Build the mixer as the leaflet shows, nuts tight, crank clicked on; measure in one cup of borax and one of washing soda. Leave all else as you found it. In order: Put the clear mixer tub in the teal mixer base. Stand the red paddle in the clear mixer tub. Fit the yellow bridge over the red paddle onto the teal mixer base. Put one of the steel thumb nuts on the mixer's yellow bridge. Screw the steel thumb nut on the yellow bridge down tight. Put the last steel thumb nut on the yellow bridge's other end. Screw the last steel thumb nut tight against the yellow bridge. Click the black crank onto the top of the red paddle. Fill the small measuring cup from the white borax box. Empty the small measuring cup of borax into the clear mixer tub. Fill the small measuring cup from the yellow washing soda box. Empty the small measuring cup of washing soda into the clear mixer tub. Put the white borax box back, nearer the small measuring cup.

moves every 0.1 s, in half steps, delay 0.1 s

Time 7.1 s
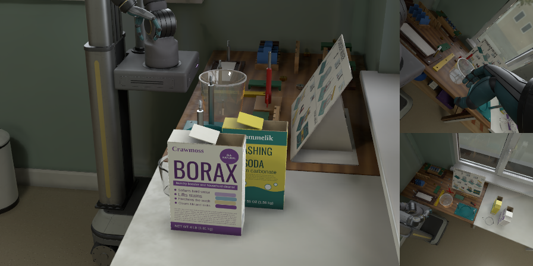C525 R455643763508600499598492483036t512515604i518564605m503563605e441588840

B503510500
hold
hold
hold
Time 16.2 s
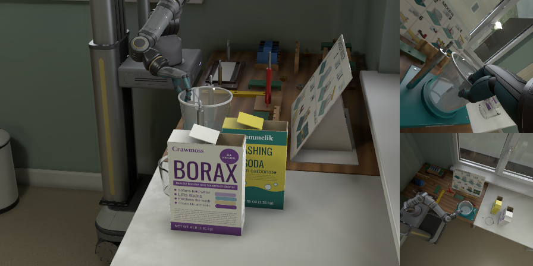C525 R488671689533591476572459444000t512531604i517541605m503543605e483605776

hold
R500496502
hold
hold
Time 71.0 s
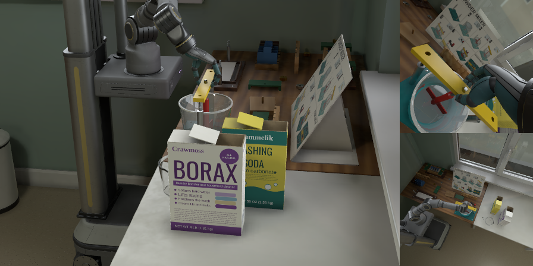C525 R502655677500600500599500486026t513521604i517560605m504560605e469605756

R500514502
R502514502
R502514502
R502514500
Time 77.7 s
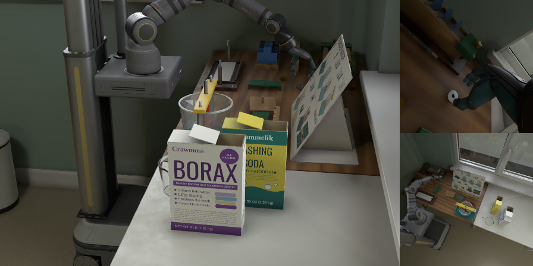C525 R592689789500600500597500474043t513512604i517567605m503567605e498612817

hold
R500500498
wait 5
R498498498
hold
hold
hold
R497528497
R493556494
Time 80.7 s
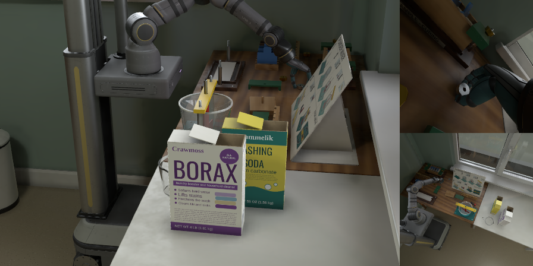C525 R591700788500600500597500475024t513520605i518558605m503555606e500616815

R498500500t500508498i500497499m500498499
Rt501516496i500494498m500496498
R498496500t502519495i499492498m500494498
R498474500t501514496i499493498m500495498
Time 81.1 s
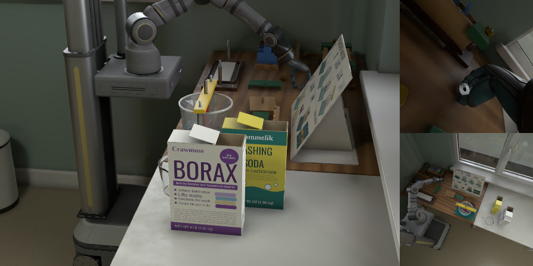C525 R591700789500600500597500475022t513522604i518557605m503555605e500616815

R494450501t501513497i500492498m500494498
R473422502500496500500i500491498
R447404506500490500500
R422392511500486500500t501515496i499490498m501494498e418402500
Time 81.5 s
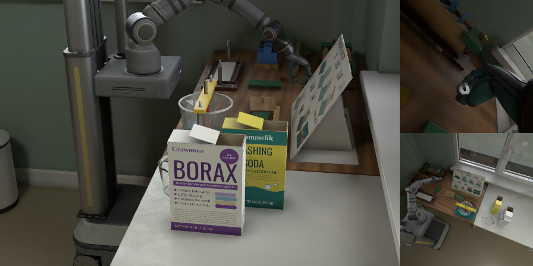C525 R589693789500600500597500475022t513522604i518557605m503555605e498612816

R407388514500482500500t501517495i499489497m501494498e402398496
R400388514500480500500t501519494i499488496m501493497
R396388515500480500500
R394388515502480502500
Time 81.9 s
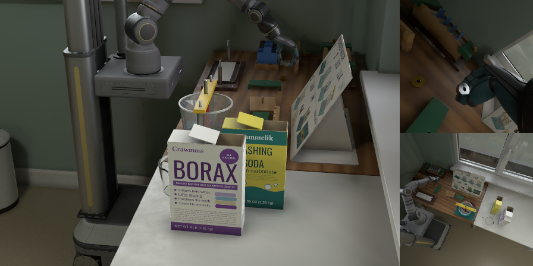C525 R576676791501600500599499484021t513522604i517556605m503554605e484597815

R394388517502480502500
R396390515502480502500
R396396515502480502500
R396398513502480502500e360476357
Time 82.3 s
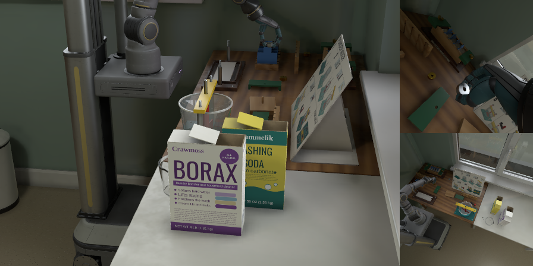C525 R558656794501600500600499496021t513522604i517556605m504554605e459583806

R401402512502482502500e370496351
R425422505500488502500
R457446500
hold
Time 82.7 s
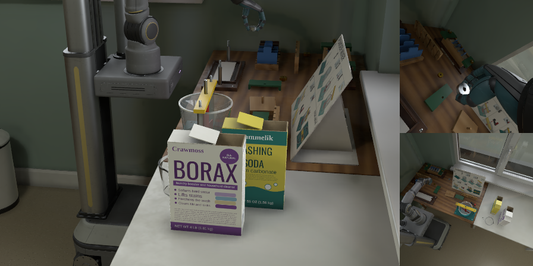C525 R545645796500600501600500504021t513522604i517556605m504554605e444582789

R496492499
hold
hold
hold
B499494500
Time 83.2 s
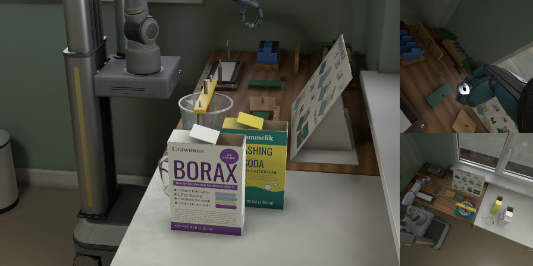C525 R544643796500600500600500505021t513522604i517556605m504554605e441583786

B497483500
B494469500
B491457499
B489446499
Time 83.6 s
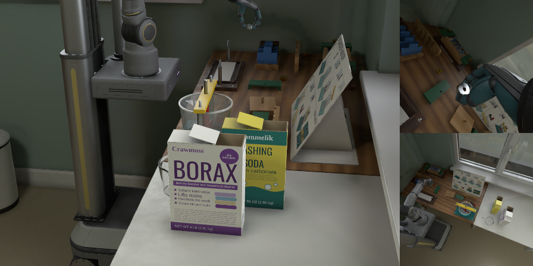C525 R541643786500600500600500504021t513522604i517556605m504554605e437583776

B488438499
B488433500
B487432500
B487434499
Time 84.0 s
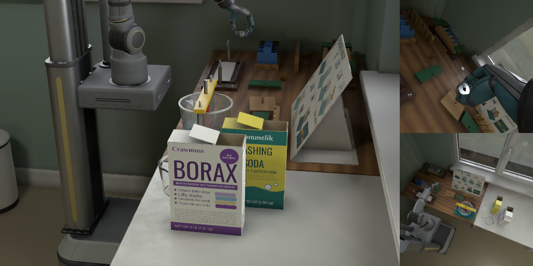C525 R532643761500600500600500504021t513522604i517556605m504554605e429583752

B488439499
B490446499
B492456500
B494469500
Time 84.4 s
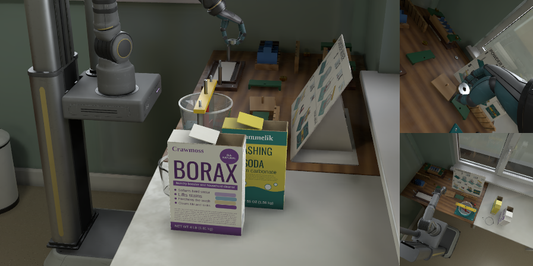C525 R524643742500600500600500504021t513522604i517556605m504554605e422583735

B496483500
B498490500
B499484500
Rm500494498 B498470500
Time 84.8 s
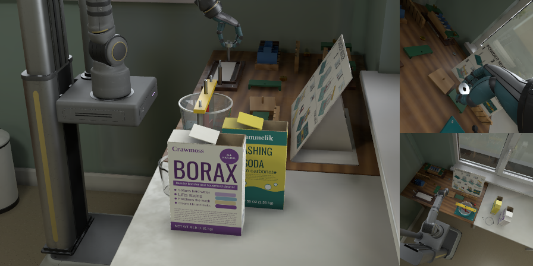C525 R522643735500600500600500504021t513522604i517556605m504554605e419583725

B497454500
B496444500
Rt501513497i500492498m500496499 B496440500
B496444500
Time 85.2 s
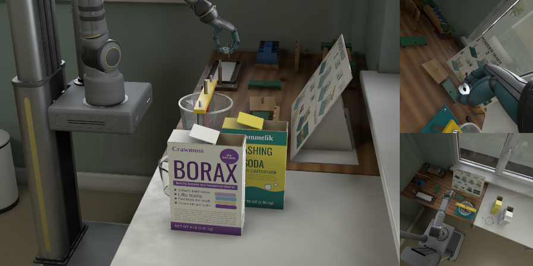C525 R518643717500600500600500504021t513522604i517557605m503554605e416583711

B497453500
B498467500
B499484500
hold
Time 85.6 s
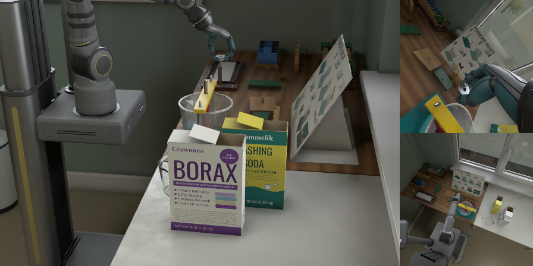C525 R514643699500600501600500504022t512522604i518557605m503555605e411583691

hold
hold
hold
hold
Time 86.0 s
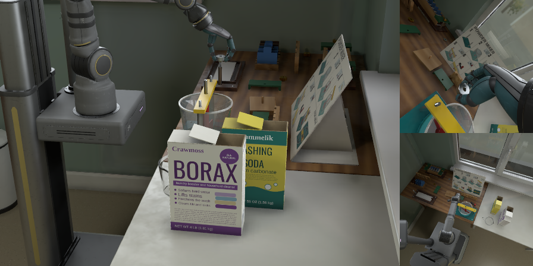C525 R514643701500600500600500504022t512522604i518557605m503555605e411583691

hold
R487510503500490500500
R472522508500478500500
R460530511500470500500
R459532511500468500500
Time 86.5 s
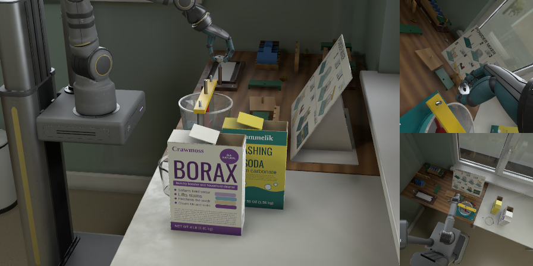C525 R512645701500600500599500510022t512522604i518557605m503555605e409584688

R470524507500476500500
R481516504500484500500
R491508502
hold
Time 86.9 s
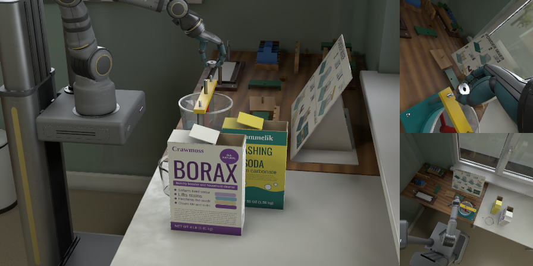C525 R507648702500600500597500523022t512522604i518557605m503555605e406585684

hold
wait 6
R502502498
R502506498
R502510498
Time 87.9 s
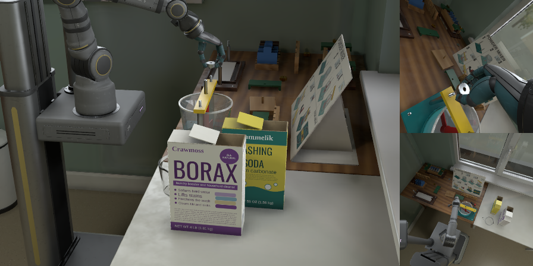C525 R506649703500600500597500523022t512522604i518557605m503555605e406585684

R502514498
R502514498
R502514498
R500514500
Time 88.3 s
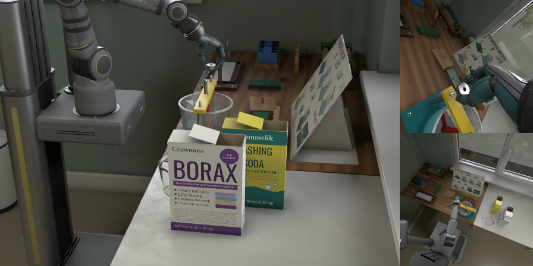C525 R507651703500600500597500524022t512522604i518557605m503555605e407585684

R500514500
R500516500
R500516498
R502516498
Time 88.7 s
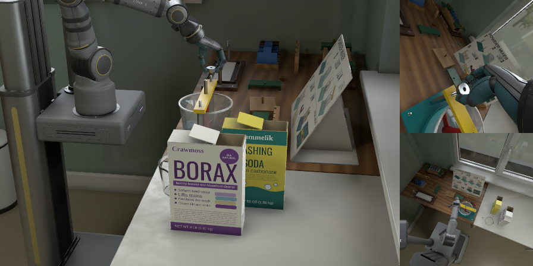C525 R507653703500600500597500524022t512522604i518557605m503555605e407585684

R502514498
R500514500
R500514500
R500516500
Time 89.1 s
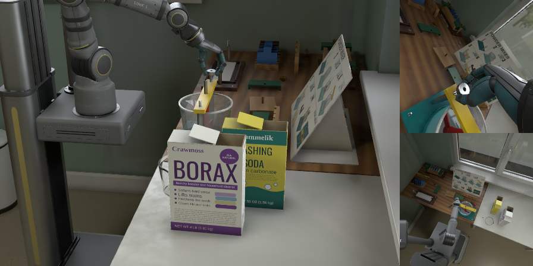C525 R507655703500600500597500523022t512522604i518557605m503555605e408585685

R502496498
R502490498t501514496
hold
hold
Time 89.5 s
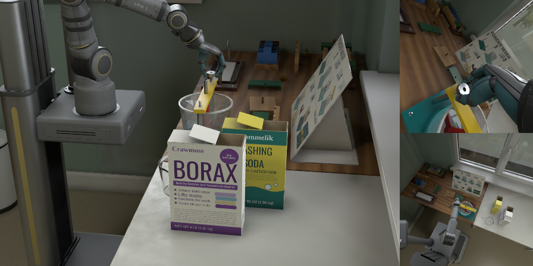C525 R507656703500600500597500524022t512522604i518557605m503555605e408585685

hold
hold
R502496500
R502494500
Rt502517495i500490497m501495498
